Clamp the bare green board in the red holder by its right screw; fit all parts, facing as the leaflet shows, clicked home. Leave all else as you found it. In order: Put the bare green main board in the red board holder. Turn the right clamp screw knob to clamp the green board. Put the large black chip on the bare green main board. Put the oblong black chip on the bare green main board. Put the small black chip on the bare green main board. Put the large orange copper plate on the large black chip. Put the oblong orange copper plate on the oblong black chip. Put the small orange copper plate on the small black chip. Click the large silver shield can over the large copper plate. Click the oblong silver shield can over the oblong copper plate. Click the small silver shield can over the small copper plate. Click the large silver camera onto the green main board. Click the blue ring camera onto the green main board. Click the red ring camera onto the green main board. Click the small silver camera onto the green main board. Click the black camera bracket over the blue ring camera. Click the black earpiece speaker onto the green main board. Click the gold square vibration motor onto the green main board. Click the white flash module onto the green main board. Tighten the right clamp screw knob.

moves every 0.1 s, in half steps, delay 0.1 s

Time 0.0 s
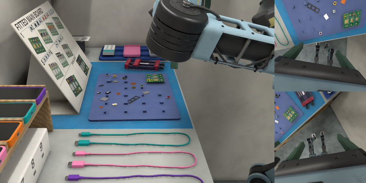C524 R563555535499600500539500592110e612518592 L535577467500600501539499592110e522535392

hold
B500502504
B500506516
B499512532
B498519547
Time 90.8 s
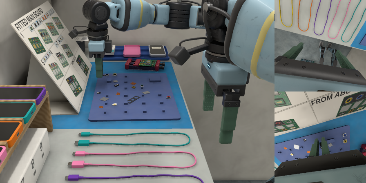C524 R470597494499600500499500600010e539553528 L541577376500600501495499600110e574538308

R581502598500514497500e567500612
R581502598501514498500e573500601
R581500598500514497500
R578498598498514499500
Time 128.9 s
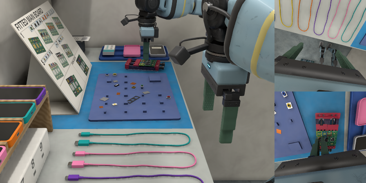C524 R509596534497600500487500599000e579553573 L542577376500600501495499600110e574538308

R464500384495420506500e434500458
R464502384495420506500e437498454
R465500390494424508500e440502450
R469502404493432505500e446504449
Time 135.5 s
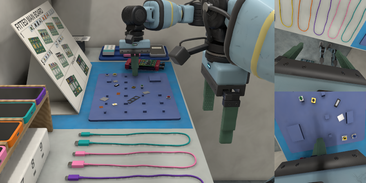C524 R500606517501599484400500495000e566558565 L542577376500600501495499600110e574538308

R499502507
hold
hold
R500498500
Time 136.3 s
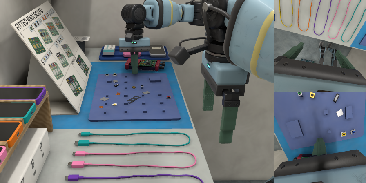C524 R500604521500599488400500495000e567557565 L541577376500600501495499600110e574538308

R497500536522500502500
R498502522514500501500
R501500508
hold
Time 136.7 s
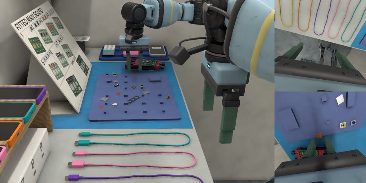C524 R499604527500600500400500495031e567556565 L541577376500600501495499600110e574538308

hold
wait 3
R500488500500500500504
R500476500500500500520
R500472500
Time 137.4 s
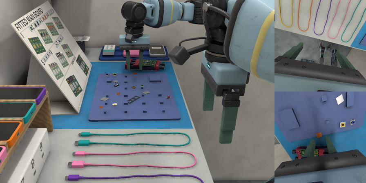C524 R499602527500600500400500495042e566556565 L541577376500600501495499600110e574538308

R500478500e500488500
Re500490500
R498496499
R500500500
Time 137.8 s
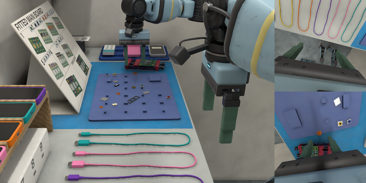C524 R499599527500600500400500495051e566554565 L541577376500600501495499600110e574538308

hold
hold
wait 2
R500514500500500500480
R501524498
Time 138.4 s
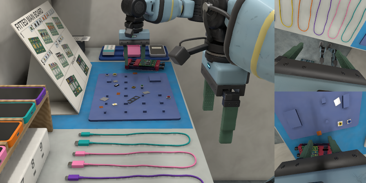C524 R499599527500600500400500495051e566554565 L541577376500600501495499600110e574538308

R501528498
R501522498
hold
hold
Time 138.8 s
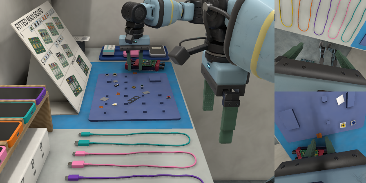C524 R500604527500600500400500495031e566556565 L541577376500600501495499600110e574538308

hold
hold
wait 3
R500488500500498500504
R500476500500498500520
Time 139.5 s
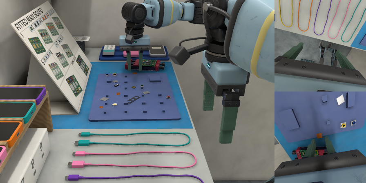C524 R500604527500600500400500495031e567556565 L541577376500600501495499600110e574538308

R500474500
R500480500
R500488500
hold
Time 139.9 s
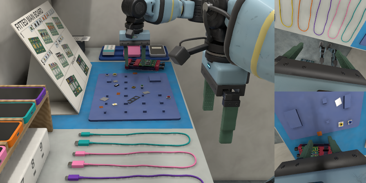C524 R500599527500600500400500494051e566554565 L541577376500600501495499600110e574538308

hold
hold
hold
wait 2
R499512502500500500480
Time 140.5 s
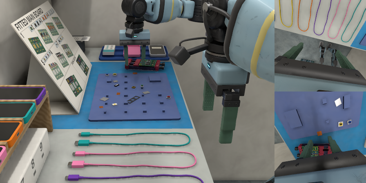C524 R500599527500600500400500494051e566554565 L541577376500600501495499600110e574538308

R499524502
R500528500
R500522500
R500512500
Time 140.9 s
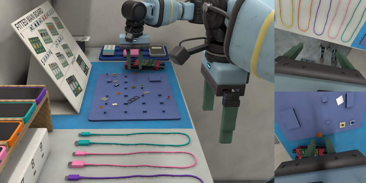C524 R499603527500600500400500494031e566556565 L541577376500600501495499600110e574538308

hold
hold
hold
hold
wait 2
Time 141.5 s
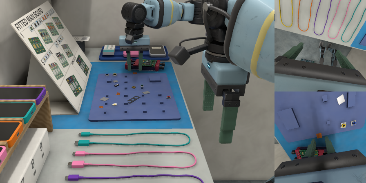C524 R499604527500600500400500495031e567556565 L541577376500600501495499600110e574538308

R500488500500500500504
R500476500500500500520
R500472500
R500478500
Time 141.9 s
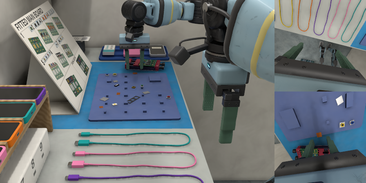C524 R499602527500600500400500495049e566555565 L541577376500600501495499600110e574538308

hold
hold
R500500500
hold
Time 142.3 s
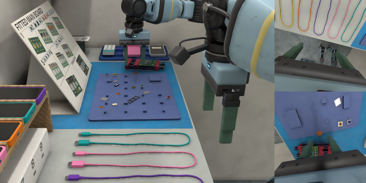C524 R499599527500600500400500495051e566555565 L541577376500600501495499600110e574538308

hold
hold
hold
R500512500500500500480e503496502
R501524498
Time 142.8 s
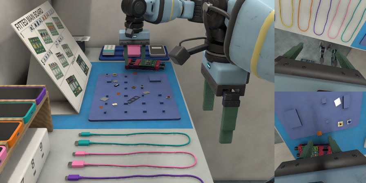C524 R499599527500600500400500495051e566555565 L541577376500600501495499600110e574538308

R501526498
R500522500
hold
R500504500
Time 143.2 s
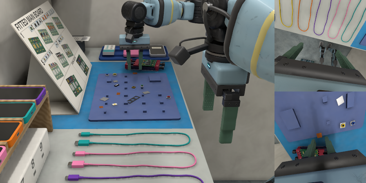C524 R499604527500600500400500494031e566555565 L541577376500600501495499600110e574538308

hold
hold
hold
hold
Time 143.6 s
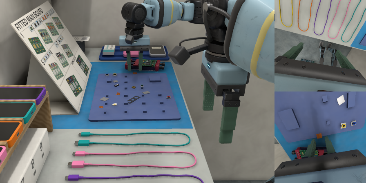C524 R499604527500600500400500495031e566556565 L541577376500600501495499600110e574538308

hold
R500488500498502499504
R500476500498502499520
R498472499
R500478500
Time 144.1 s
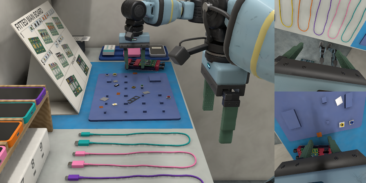C524 R500602527500600499400500495049e566555565 L541577376500600501495499600110e574538308

R500488500
hold
hold
hold
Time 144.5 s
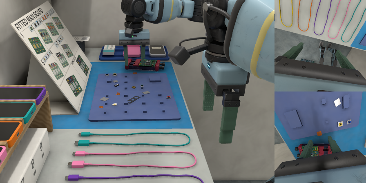C524 R499599527500600499400500495051e566554565 L541577376500600501495499600110e574538308

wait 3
R500512500502500501480
R500524500
R500528503
R500522503
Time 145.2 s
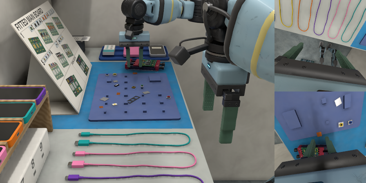C524 R499600527500600500400500495034e566555565 L541577376500600501495499600110e574538308

R500512500
hold
hold
hold
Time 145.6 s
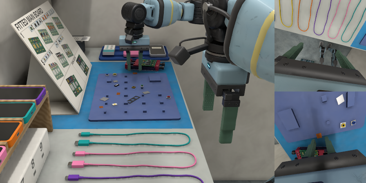C524 R499604527500600500400500495031e566556565 L541577376500600501495499600110e574538308

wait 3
R500488500500498500504
R500476500500498500520
R500474500
R500478500
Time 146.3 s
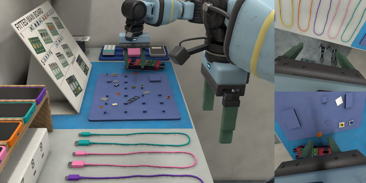C524 R499602527500600500400500494049e566555565 L541577376500600501495499600110e574538308

hold
R500496500
hold
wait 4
R500512500500500500480
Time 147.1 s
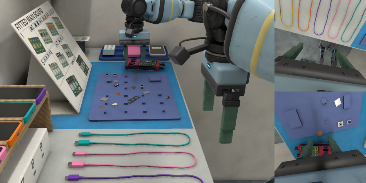C524 R499599527500600500400500494051e566554565 L541577376500600501495499600110e574538308

R500524500
R500528500
R500522500
hold
